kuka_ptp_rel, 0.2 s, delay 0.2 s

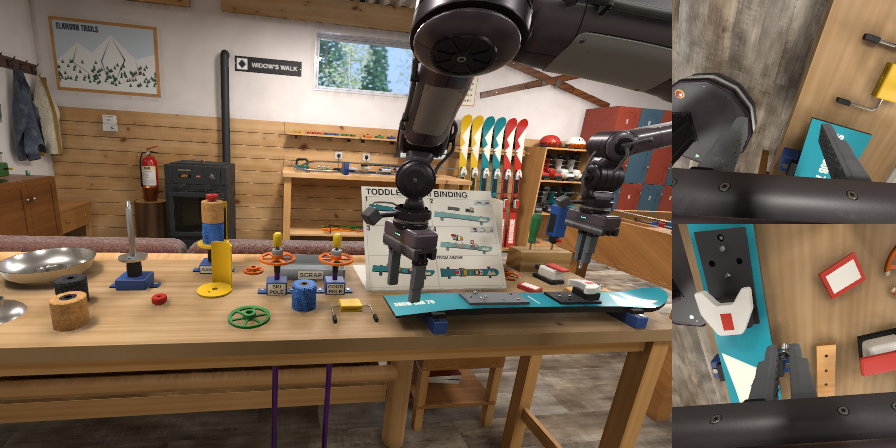R joints 103 55 -115 117 -74 0 -100, 413 -235 133, 0 0 -100, 94 -34 0, 9. L joints 110 61 -126 105 -70 4 -145, 449 325 124, 0 0 -100, 99 -13 0, 68. Torso joints 783. Base. Camera -4 725 385, 85 -46 -24, -46 -88 6

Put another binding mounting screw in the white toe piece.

R: PTP_REL {A1 -2.63, A2 -6.29, A3 0.48, A4 -1.24, A5 1.72, A6 -1.47, A7 5.05}
R: GRIP(0.3)
L: PTP_REL {A1 0.07, A2 -0.03, A3 0.03, A4 0.04, A5 -0.09, A6 0.04, A7 0.06}
